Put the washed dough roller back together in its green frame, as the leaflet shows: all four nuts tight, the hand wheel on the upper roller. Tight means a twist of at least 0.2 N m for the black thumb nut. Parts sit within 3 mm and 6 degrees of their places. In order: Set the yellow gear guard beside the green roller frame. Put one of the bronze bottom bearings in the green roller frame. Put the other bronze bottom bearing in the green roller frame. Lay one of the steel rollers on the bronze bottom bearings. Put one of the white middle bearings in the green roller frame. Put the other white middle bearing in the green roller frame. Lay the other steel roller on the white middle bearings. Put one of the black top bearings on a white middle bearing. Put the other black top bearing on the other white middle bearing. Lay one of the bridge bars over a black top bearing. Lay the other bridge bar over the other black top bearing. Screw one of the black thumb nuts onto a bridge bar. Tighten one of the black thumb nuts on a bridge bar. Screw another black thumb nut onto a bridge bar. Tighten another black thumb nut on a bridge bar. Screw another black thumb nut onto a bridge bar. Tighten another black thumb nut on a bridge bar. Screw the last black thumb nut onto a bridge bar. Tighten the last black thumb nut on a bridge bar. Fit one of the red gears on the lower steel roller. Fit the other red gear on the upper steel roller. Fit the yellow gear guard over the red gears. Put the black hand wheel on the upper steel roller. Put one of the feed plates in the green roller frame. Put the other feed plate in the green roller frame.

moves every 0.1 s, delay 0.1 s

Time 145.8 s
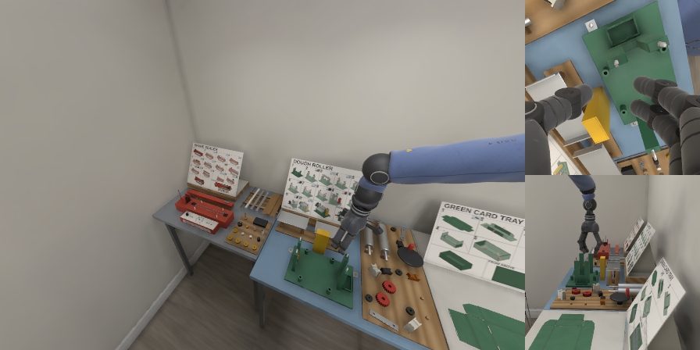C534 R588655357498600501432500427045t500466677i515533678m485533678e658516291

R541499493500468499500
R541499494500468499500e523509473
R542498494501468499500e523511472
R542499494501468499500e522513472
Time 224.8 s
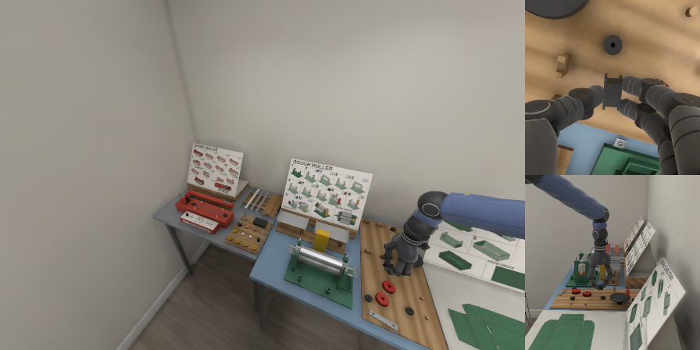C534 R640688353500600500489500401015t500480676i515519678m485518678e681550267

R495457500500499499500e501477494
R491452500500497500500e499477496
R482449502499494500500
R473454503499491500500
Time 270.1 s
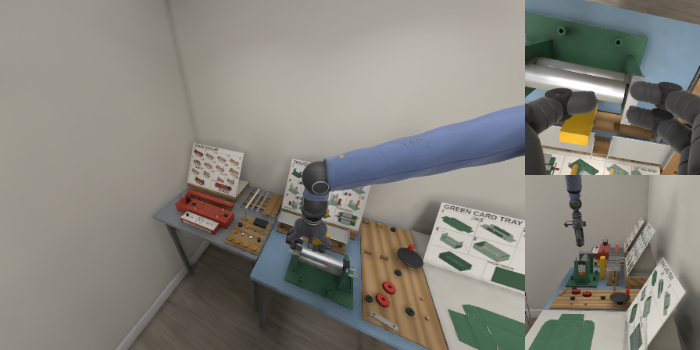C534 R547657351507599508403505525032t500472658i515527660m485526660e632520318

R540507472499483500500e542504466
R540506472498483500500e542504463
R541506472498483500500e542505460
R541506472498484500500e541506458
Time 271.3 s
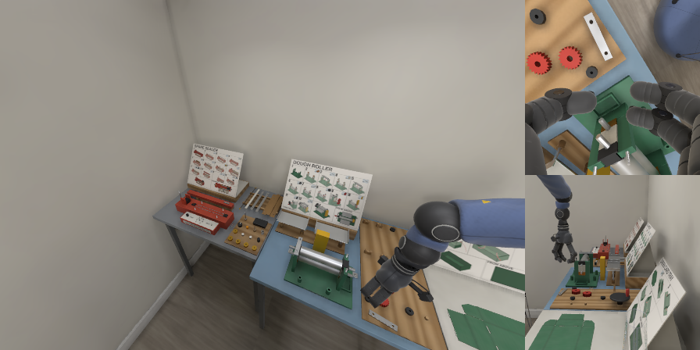C534 R602668317500600503413501451032t500472658i515527660m485526660e679526264

R526530482498489499500e520538468
R519537487499492499500e512532482
R511538492499495499500
R504532496e505530496
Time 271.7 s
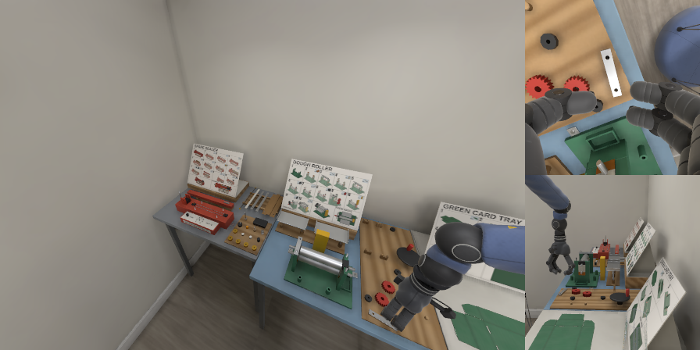C534 R614681309500600500423500437032t500472658i515527660m485526660e686539252

R501522498e506531491
R500511498
R499503499501500500500
hold
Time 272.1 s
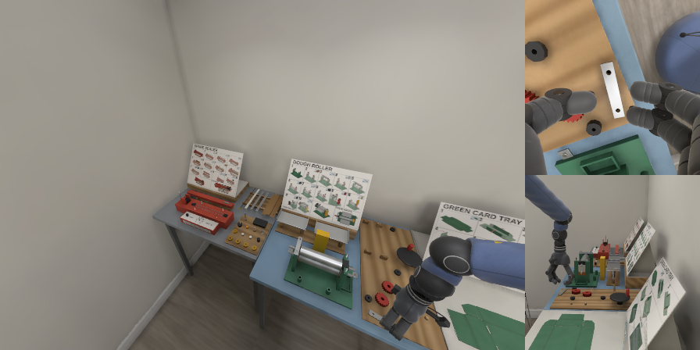C534 R615692308500600500424500435032t500472658i515527660m485526660e688550251

hold
R498508501e502517496
R498518501e503529494
R498524500
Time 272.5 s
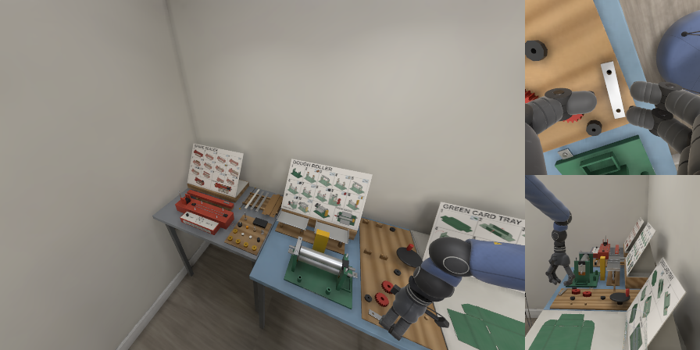C534 R615694308500600500424500435032t500472658i515527660m485526660e689556250

R499524500
R499519500
R498513500
R498506499
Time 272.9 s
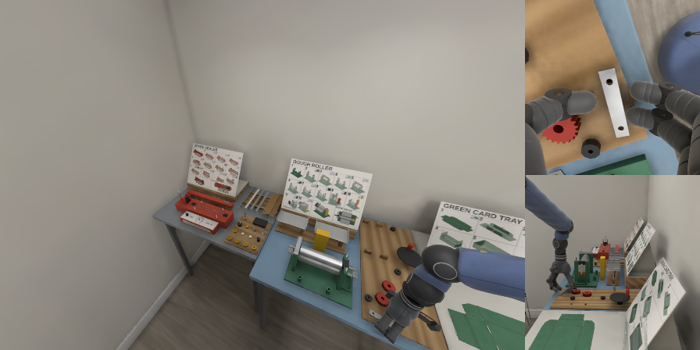C534 R615703308500600500424499435032t500472658i515527660m485526660e688562252

hold
hold
Rt500506501i500495501m500496501
hold
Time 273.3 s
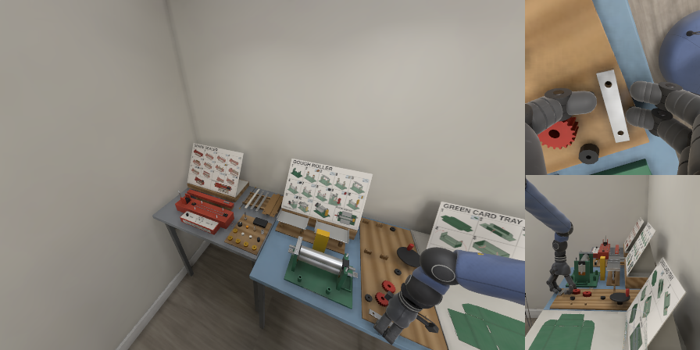C534 R615704308500600500424500435032t500472658i515527660m485526659e688562251

Ri500495500m500496500
Rt500503500i500499499m500495500
Ri500500499m500495500
Rt500502500m500501500
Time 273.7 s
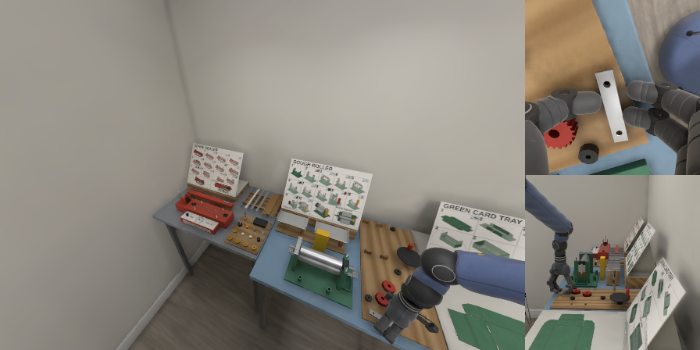C534 R615704308500600500424500435022t500478658i515524661m485521660e688562251

Rt500499500i500497499m500500499
Rt500501499i500495498m500498499
Rt500504498i500492497m500495498
hold
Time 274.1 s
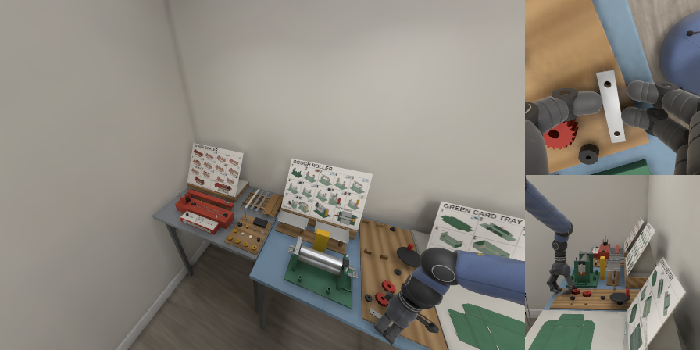C534 R615704308500600500424500435022t500478657i515524660m485521659e688562251

Rt500504498m500496499
Rt500503499i500494498m500496500
hold
Rt500503499i500494498
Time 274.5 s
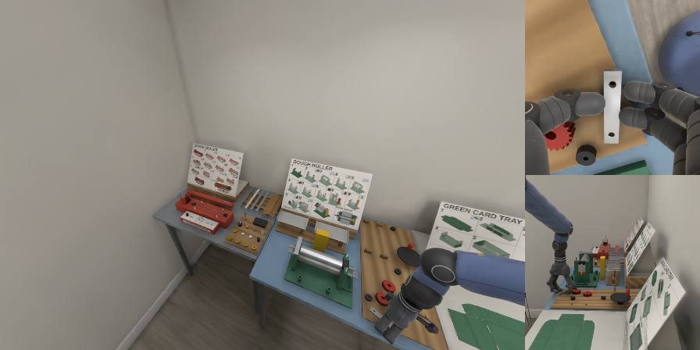C534 R615704308500600500424500435015t500481656i515521659m485518658e688562251

Rt500504499i500494498m500496499
hold
Ri500494498m500495499
Ri500493498
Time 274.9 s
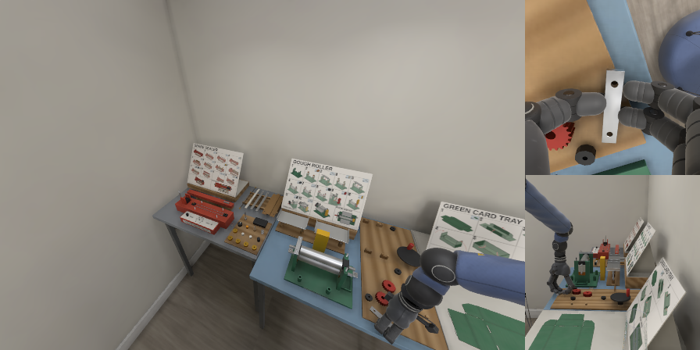C534 R615704308500600500424500435014t500482656i515520660m485517659e688562251

R500497501
R500493501
R499488501t500504499i500493497m500494498
R499483500t500505499
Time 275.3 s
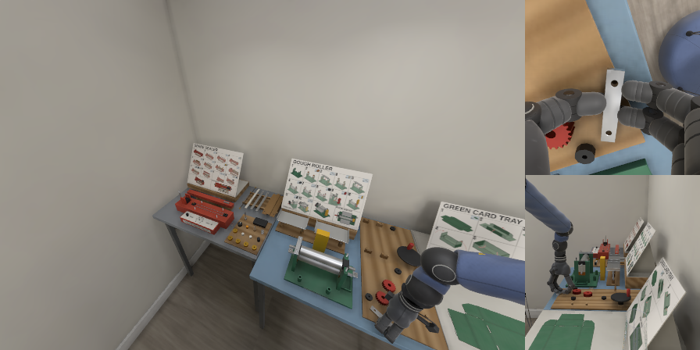C534 R615703308500600500424500435012t500482657i515517660m485516659e688562251

R499485499t500506498i500497499m500494498
R498492499t500507497i500497499
Rt500507496m500494498
Rt500507496i500496499
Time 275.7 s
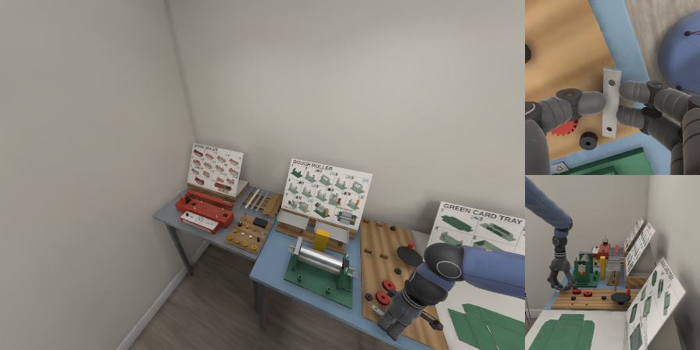C534 R615698308500600500424500435011t500482659i515516659m485515660e688559250

hold
R499492499
R499480499t500508496m500493497e502488494
R497466501501501500500e502480493
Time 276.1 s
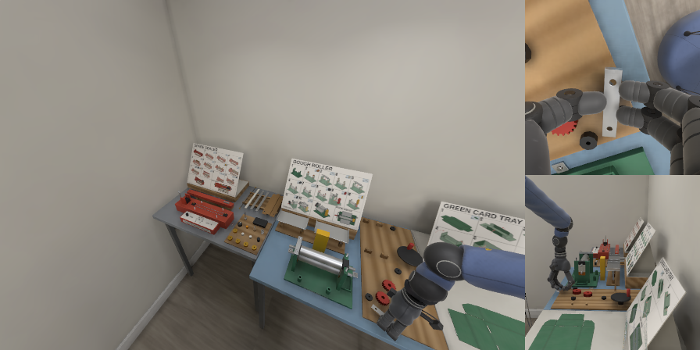C534 R615697308500600500424500435010t500482659i515516660m485515660e689557249

R495455504501503499500e501477494
R491452509501507499500e498475501
R486453514500512499500e496474509
R481456522501518499500e490474522
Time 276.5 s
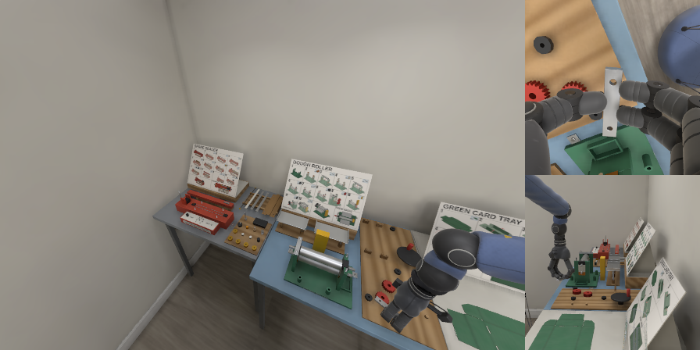C534 R614681310501600502420502439010t500483659i515516660m485515661e689549248

R476463528502524498500
R472471533502527497500
R469478535502529496500
R468483537502531496500e469487556
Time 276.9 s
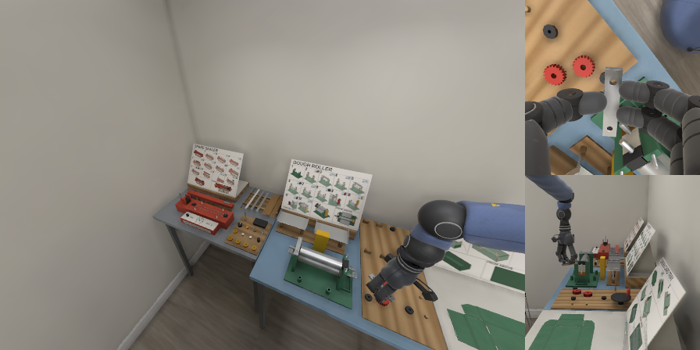C534 R604666322504600504405505469010t500483659i515516660m485515661e682539263

R467485538502532496500i500496499m500492495e466488556
R469487536501531496500e465491552
R469488536501530496500e463493550
R475495528501524496500e466493541
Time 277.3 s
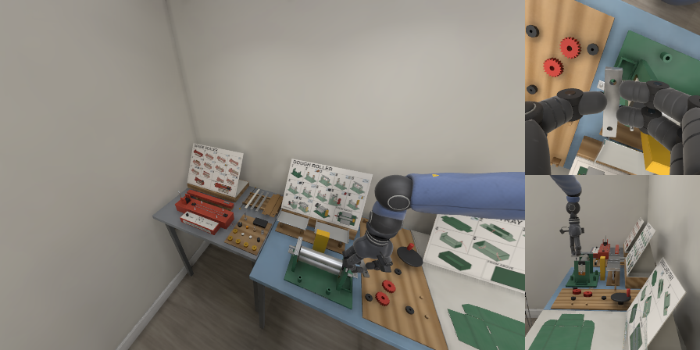C534 R591659337512599503402511515010t500482659i515516660m485515660e667533287

R484506517500515497500e473491529
R492511507500507499500e486493514
R497505502e495496504
Re501500499
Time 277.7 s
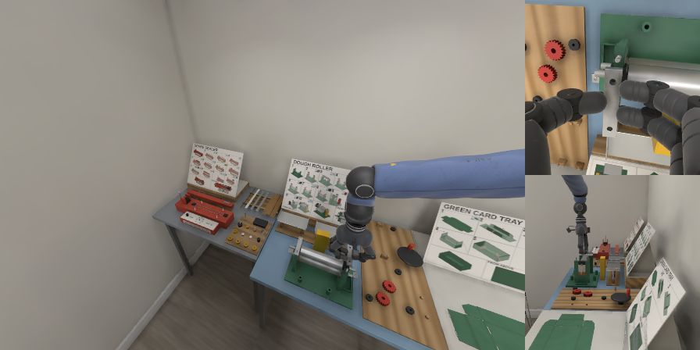C534 R585661346516599499409515540010t500482659i515516660m485515660e656529300

hold
hold
R498499500501500502500
R499499500502500505500
